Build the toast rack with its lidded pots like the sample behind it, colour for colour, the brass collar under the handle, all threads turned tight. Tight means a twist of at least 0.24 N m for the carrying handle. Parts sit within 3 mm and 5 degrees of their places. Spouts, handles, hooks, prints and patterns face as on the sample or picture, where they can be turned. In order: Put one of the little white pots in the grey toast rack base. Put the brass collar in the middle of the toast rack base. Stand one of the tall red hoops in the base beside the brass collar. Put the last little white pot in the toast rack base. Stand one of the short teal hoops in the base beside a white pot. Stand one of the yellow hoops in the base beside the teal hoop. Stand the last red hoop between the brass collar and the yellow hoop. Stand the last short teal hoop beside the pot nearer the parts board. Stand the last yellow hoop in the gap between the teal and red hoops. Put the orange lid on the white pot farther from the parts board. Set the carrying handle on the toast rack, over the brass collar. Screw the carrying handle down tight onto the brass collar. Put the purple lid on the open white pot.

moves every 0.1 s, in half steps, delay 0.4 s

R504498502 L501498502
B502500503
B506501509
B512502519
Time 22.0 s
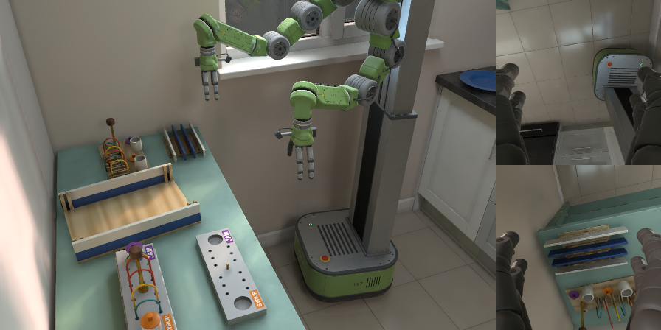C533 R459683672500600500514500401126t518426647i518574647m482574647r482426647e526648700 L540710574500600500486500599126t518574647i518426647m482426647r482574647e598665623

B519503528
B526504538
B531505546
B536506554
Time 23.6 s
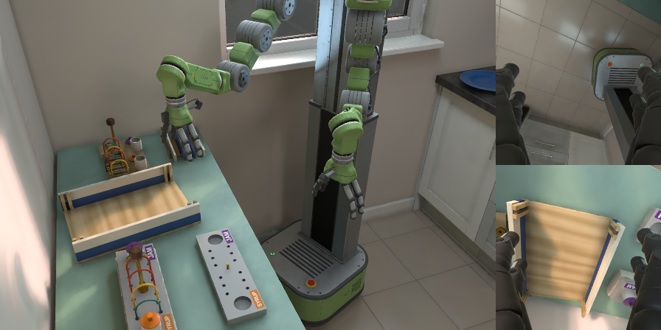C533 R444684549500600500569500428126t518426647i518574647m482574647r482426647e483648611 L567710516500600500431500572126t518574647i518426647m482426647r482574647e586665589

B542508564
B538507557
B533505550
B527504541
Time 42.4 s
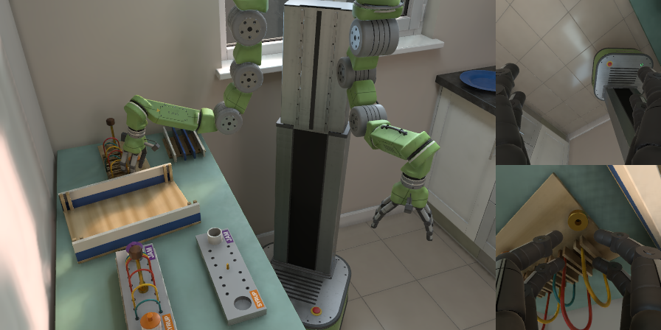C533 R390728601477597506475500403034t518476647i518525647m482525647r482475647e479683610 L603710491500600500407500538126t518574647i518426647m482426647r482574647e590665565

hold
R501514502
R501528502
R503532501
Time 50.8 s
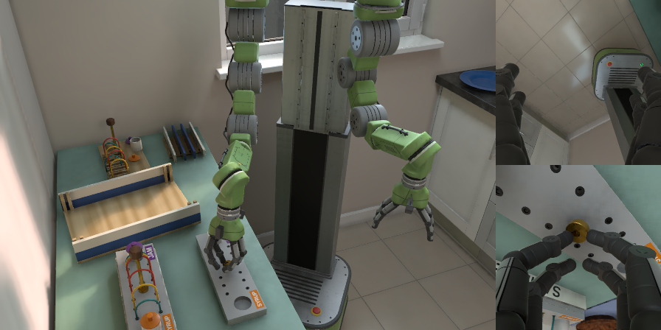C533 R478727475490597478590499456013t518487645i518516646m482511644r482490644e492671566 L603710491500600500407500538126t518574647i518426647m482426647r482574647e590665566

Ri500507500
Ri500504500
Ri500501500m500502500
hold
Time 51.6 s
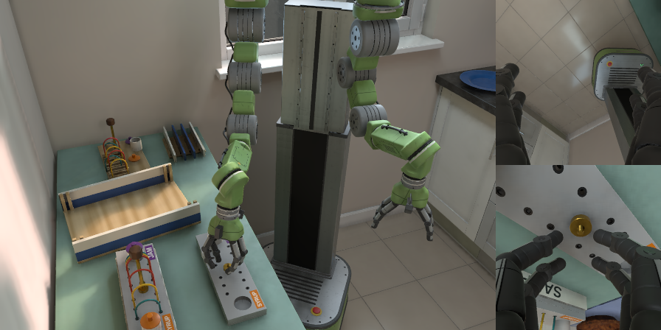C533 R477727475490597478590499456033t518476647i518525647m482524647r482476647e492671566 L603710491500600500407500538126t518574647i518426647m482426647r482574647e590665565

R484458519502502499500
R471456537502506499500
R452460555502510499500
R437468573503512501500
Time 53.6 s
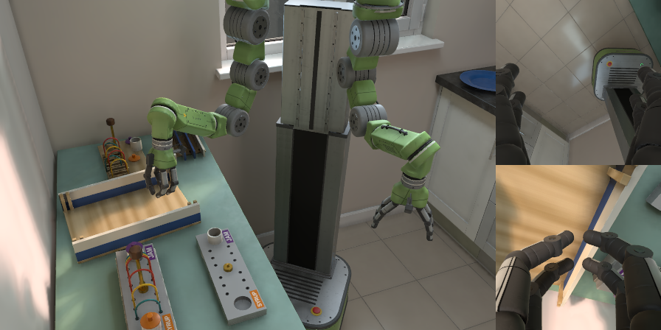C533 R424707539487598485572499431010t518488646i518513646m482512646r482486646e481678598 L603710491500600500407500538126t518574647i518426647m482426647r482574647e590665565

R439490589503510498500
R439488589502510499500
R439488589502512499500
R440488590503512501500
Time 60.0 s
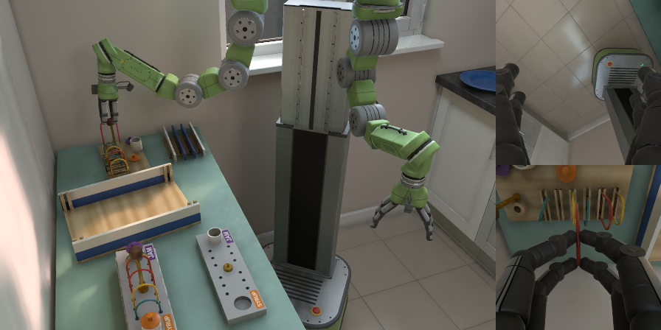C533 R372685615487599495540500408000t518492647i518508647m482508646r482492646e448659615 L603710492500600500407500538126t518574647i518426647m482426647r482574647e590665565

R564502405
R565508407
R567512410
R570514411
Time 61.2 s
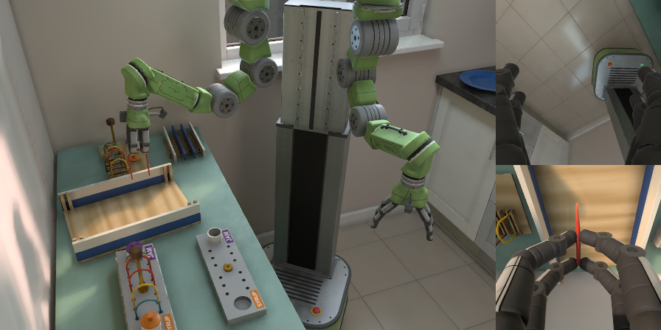C533 R412686556487599494537500407000t518492647i518508647m482508646r482492646e475662598 L603710491500600500407500538126t518574647i518426647m482426647r482574647e590665565

R579506422
R579508422
R579510422499502498500
R580512423
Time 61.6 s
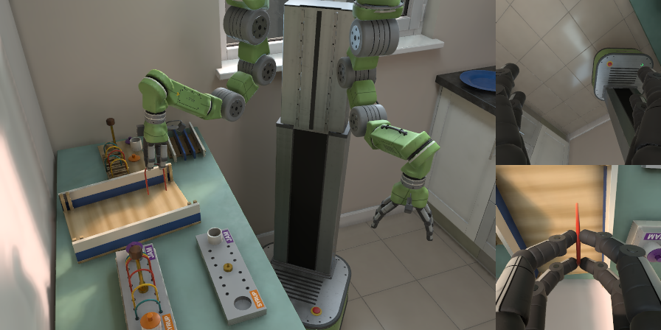C533 R428688537487599493537499407000t518492647i518508647m482508646r482492646e480663593 L603710491500600500407500538126t518574647i518426647m482426647r482574647e590665565

R580512423
R580512423497500499500
R580514423
R578518424497500499500
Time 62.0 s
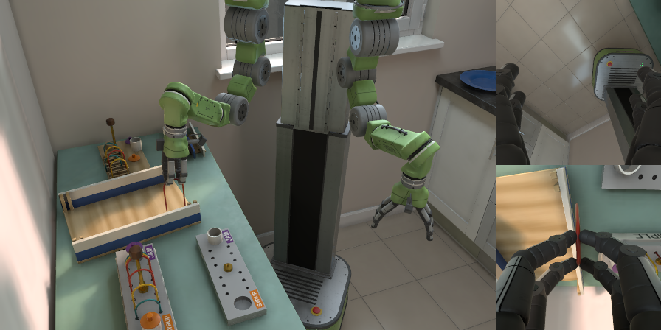C533 R445690520487599494536499407000t518492647i518508647m482508646r482492646e483664585 L603710491500600500407500538126t518574647i518426647m482426647r482574647e590665565

R578520424
R576526428
R572534430497500499500
R559540443
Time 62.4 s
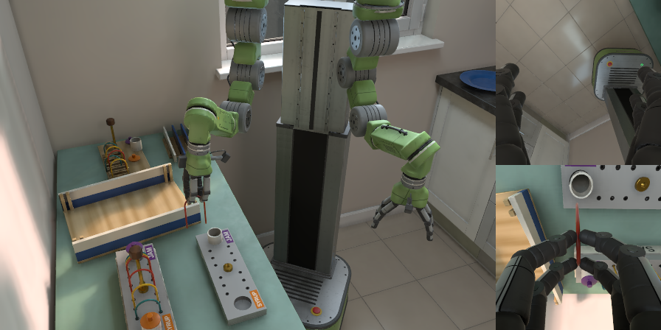C533 R462694503487599494536499407000t518492647i518508647m482508646r482492646e487666574 L603710491500600500407500538126t518574647i518426647m482426647r482574647e590665565

R539544464
R518536484
hold
R497502502
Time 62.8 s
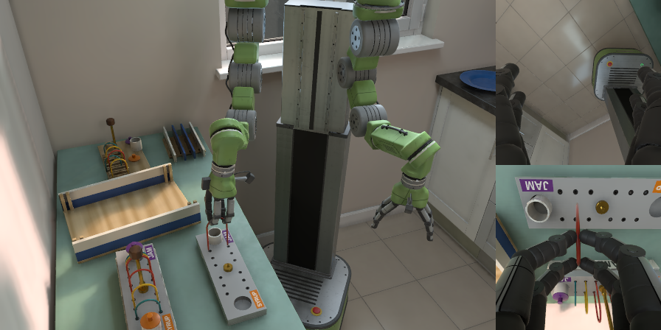C533 R477701487487599494536499407000t518492647i518508647m482508646r482492646e492667563 L603710491500600500407500538126t518574647i518426647m482426647r482574647e590665566

hold
R498500504499502498500
hold
hold
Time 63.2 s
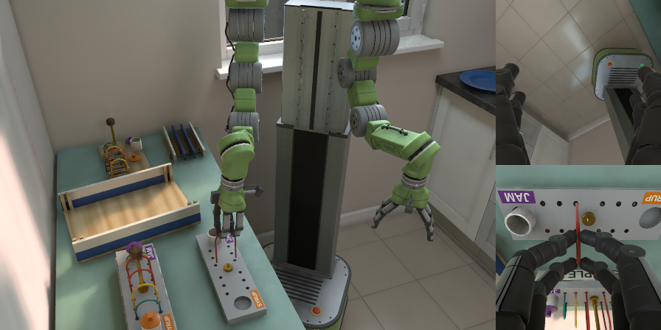C533 R480706485487599493536498407000t518492647i518508647m482508646r482492646e493667563 L603710491500600500407500538126t518574647i518426647m482426647r482574647e590665566

R499504503
R498510504
R497508502
hold
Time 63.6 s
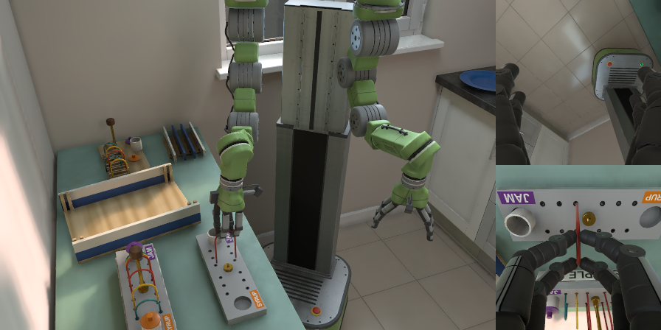C533 R479706485488599493535497406000t518492647i518508647m482508646r482492646e493668563 L603710491500600500407500538126t518574647i518426647m482426647r482574647e590665565

hold
hold
hold
hold
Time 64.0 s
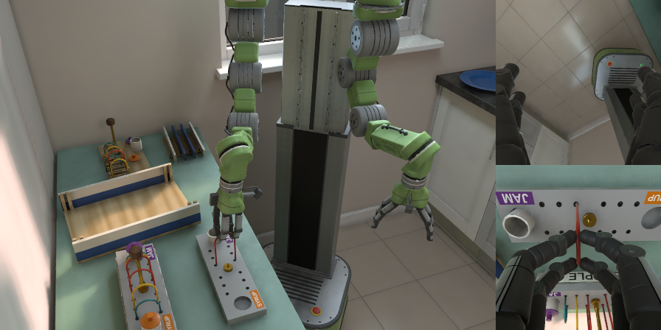C533 R479708485488599493535497406000t518492647i518508647m482508646r482492646e493668563 L603710491500600500407500538126t518574647i518426647m482426647r482574647e590665566

R498498504
hold
R498498504
hold
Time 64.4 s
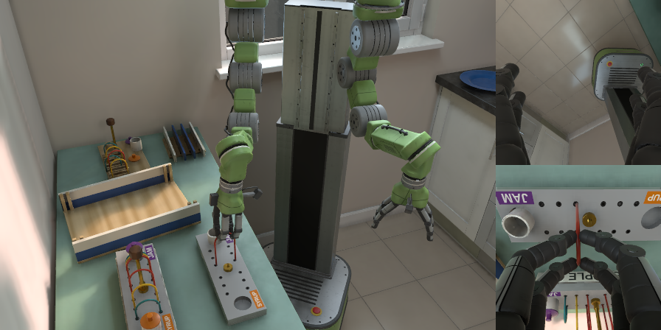C533 R479708485488599493535497406000t518492647i518508647m482508646r482492646e493668563 L603710491500600500407500538126t518574647i518426647m482426647r482574647e590665566

hold
R499498503501500502500
R499500503
R499502503
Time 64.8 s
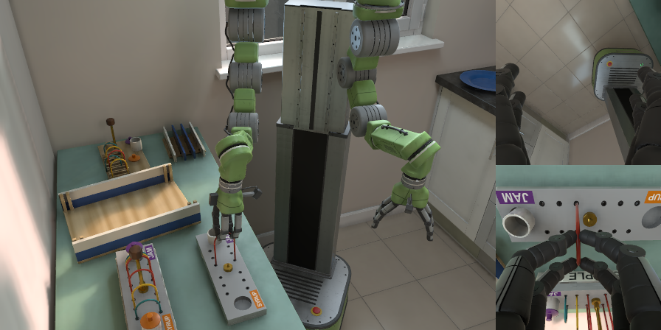C533 R479708485488599493535497406000t518492647i518508647m482508646r482492646e493668563 L603710491500600500407500538126t518574647i518426647m482426647r482574647e590665566

R499504503
R499506503
R499506503
R500504504
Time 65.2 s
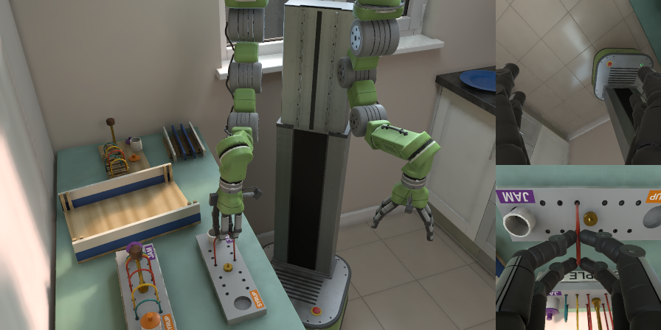C533 R479708485487599493535498406000t518492647i518508647m482508646r482492646e493668563 L603710491500600500407500538126t518574647i518426647m482426647r482574647e590665566

hold
R499498503
hold
hold
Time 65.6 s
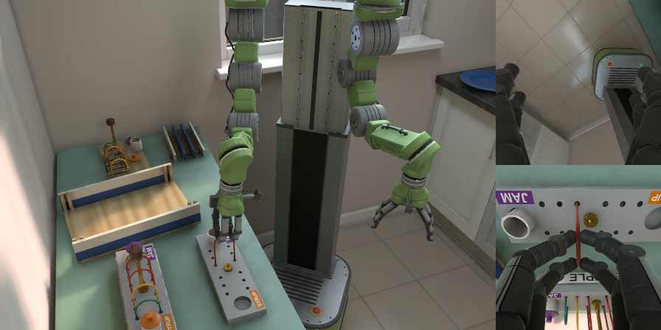C533 R479710485487599493535498406000t518492647i518508647m482508646r482492646e493668564 L603710491500600500407500538126t518574647i518426647m482426647r482574647e590665566

R499502503500498500500
R499504503500494500500
R499504503500492500500
R499504503498492501500
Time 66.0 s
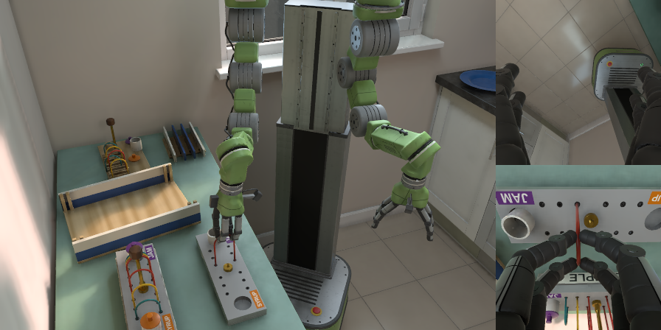C533 R479710485487599493535498406000t518492647i518508647m482508646r482492646e493668564 L603710491500600500407500538126t518574647i518426647m482426647r482574647e590665566

R499506503498494501500
R499508503500494500500t500504498i500492497m500494498r500508497
Rt500501499i500497499m500498499r500503499
R499502503t500499500i500500499m500501500r500500499
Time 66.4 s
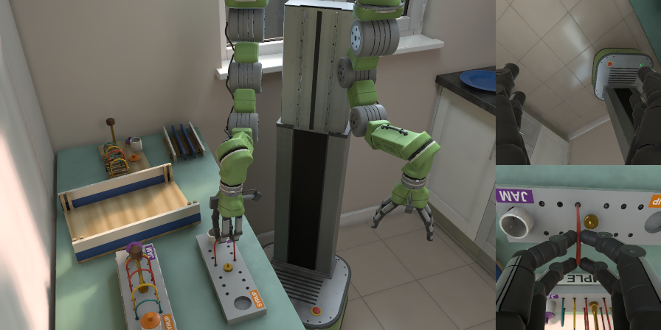C533 R479711485487599492539498408000t518493646i518509647m482507646r482491647e493669564 L603710491500600500407500538126t518574647i518426647m482426647r482574647e590665565

R499500503t500498500i500501500m500502500r500499500
Rt500498500i500501500m500502500r500499500
Rt500497500i500502500m500503500r500498500
Rt500495500i500504500m500505500r500496500
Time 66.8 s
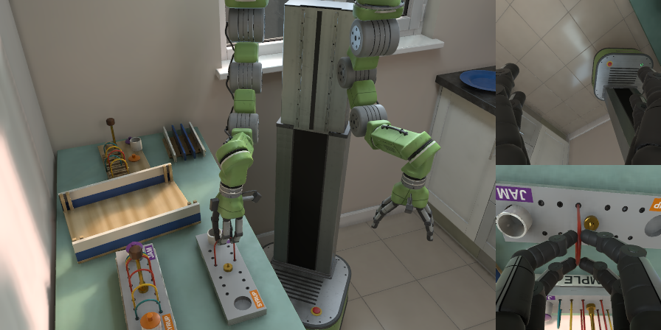C533 R479712485487599492542498409003t518492646i518510647m482508646r482490647e493669565 L603710491500600500407500538126t518574647i518426647m482426647r482574647e590665565

hold
Ri500502500r500498500
hold
hold
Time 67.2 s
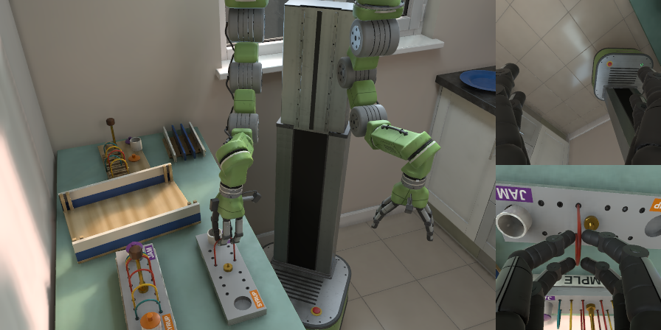C533 R479712485487599492542498409009t518488646i518513647m482511646r482487647e493669565 L603710491500600500407500538126t518574647i518426647m482426647r482574647e590665565

hold
R499486503
R498472504
R492462507
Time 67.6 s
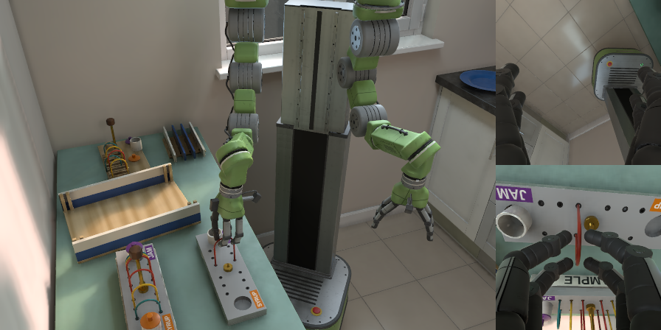C533 R479712485487599492542498409013t518486646i518515647m482514646r482485647e493669565 L603710491500600500407500538126t518574647i518426647m482426647r482574647e590665565

R486458516500502500500
R466458532499506503500
R445462552498510504500
R428472567499512505500
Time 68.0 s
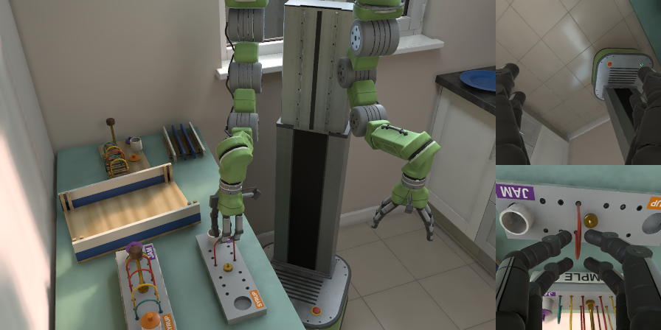C533 R478708485487599492542498409013t518486646i518515647m482514646r482485647e493668564 L603710491500600500407500538126t518574647i518426647m482426647r482574647e590665565

R419480575500514504500
R416488577500514504500
R416492577499514505500
R417496576500514507500
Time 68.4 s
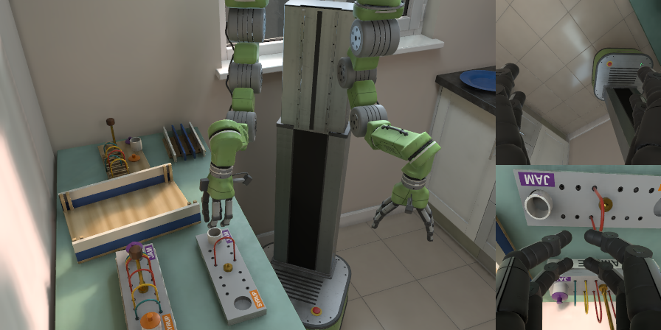C533 R468700495484598491536498407013t518486646i518515647m482514646r482485647e490670570 L603710491500600500407500538126t518574647i518426647m482426647r482574647e590665565

R417496576501514506500t500497500i500503500m500503500r500497500
R416498577501512506500t500491500i500508500m500509500r500492500
R417500579501512506500t500486500i500513500m500514500r500486500
R420504579501512506500t500486500i500514500m500515500r500486500
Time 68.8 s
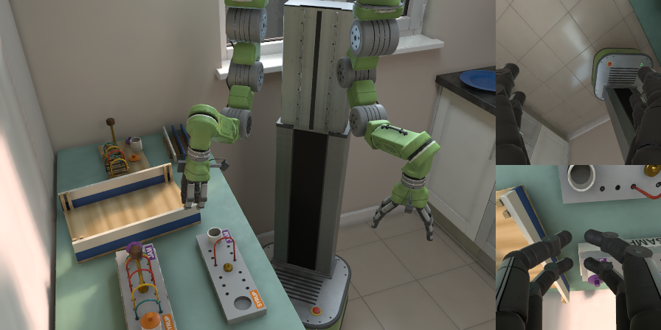C533 R450698511480598492526497404013t518486646i518515647m482514646r482485647e486673581 L603710491500600500407500538126t518574647i518426647m482426647r482574647e590665565

R419502578500512504500
R421502578500512504500
R422504580501512506500
R424504583500512507500
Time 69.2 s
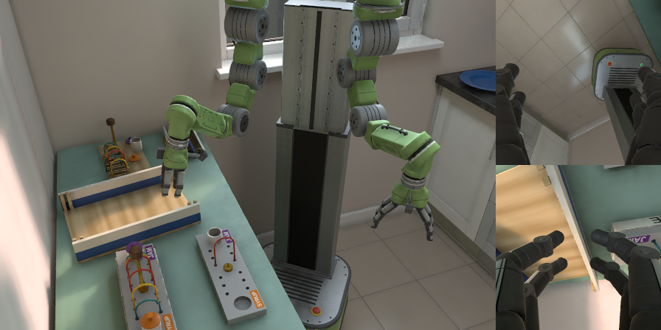C533 R433698528476597494518498402038t518472646i518526647m482527646r482473647e483675589 L603710491500600500407500538126t518574647i518426647m482426647r482574647e590665565

R427504584500512507500
R430504585501512506500
R434504587501514506500
R437504592501514506500
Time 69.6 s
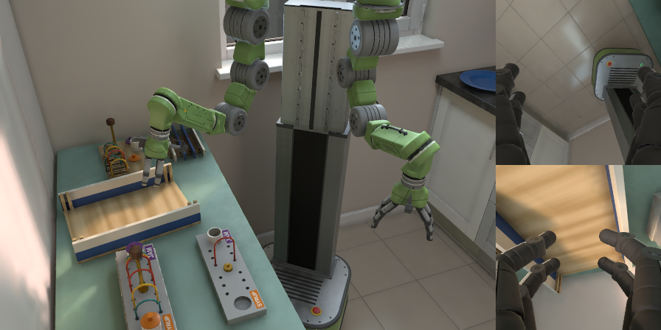C533 R416698545472596496509498400047t518468646i518531647m482532646r482469647e480677596 L603710491500600500407500538126t518574647i518426647m482426647r482574647e590665565

R441506595501512506500
R446506596501512506500
R453506599501514506500
R459508602501514506500
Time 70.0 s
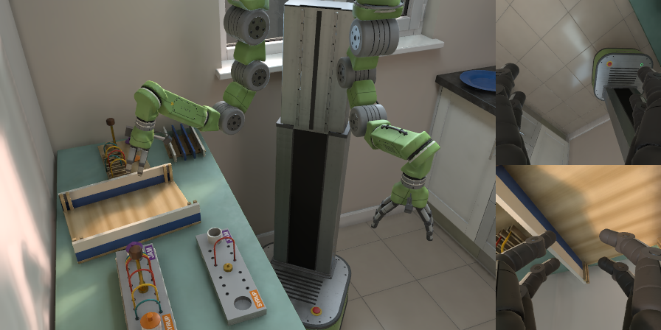C533 R402700564469595499500499400047t518468646i518531647m482532646r482469647e478678601 L603710491500600500407500538126t518574647i518426647m482426647r482574647e590665565

R465510603501512506500
R471512607503512505500
R477512608503514505500
R481514607501514506500
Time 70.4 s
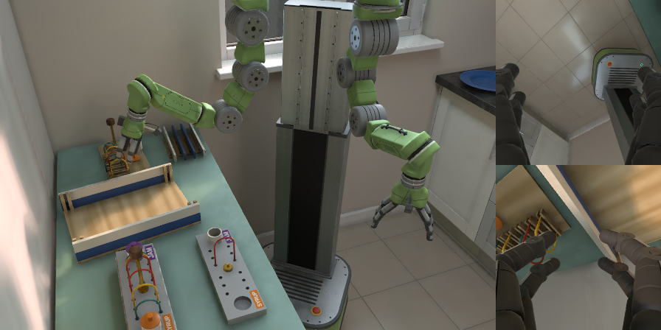C533 R391701586465594502491499400047t518468646i518531647m482532646r482469647e477679606 L603710491500600500407500538126t518574647i518426647m482426647r482574647e590665565

R484516608501512506500
R487520609503514505500
R490522607503514505500
R491524608503514505500
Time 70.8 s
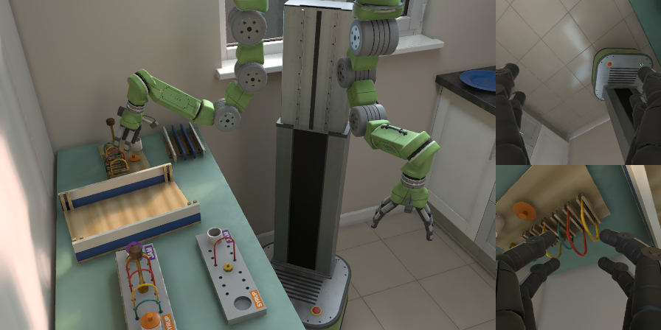C533 R385704609462592506481499402047t518468646i518531647m482532646r482469647e478681611 L603710491500600500407500538126t518574647i518426647m482426647r482574647e590665565

R493528607503514505500
R494536602503514505500
R495544592503512505500
R497548565503510505500
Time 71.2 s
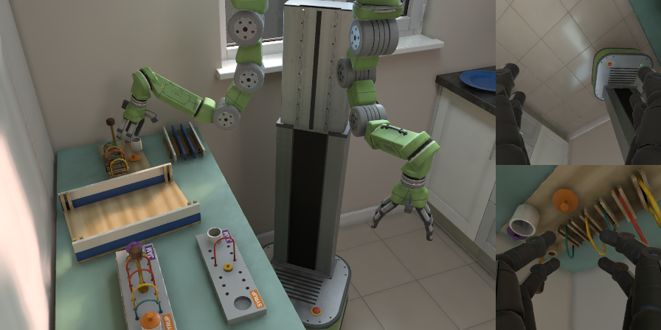C533 R383709632460591511472499404047t518468646i518531647m482532646r482469647e478681615 L603710491500600500407500538126t518574647i518426647m482426647r482574647e590665565

R500546538502506503500
R500528516
R502510503
hold
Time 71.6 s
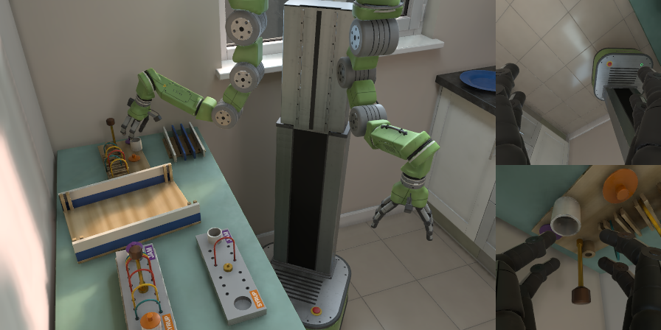C533 R382719651458590516464500407047t518468646i518531647m482532646r482469647e479682619 L603710492500600500407500538126t518574647i518426647m482426647r482574647e590665565

hold
hold
hold
hold
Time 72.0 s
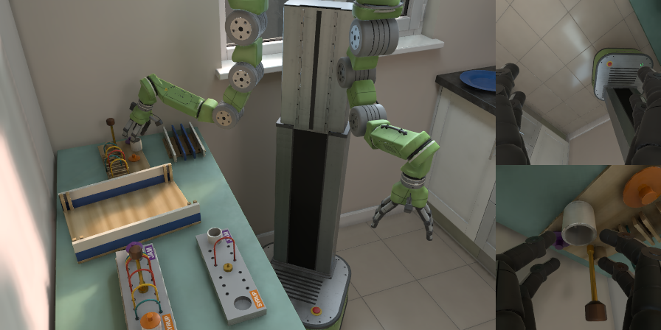C533 R382722653458589517463500407047t518468646i518531647m482532646r482469647e479683619 L603710492500600500407500538126t518574647i518426647m482426647r482574647e590665565

R502498499
Re506490499
hold
hold
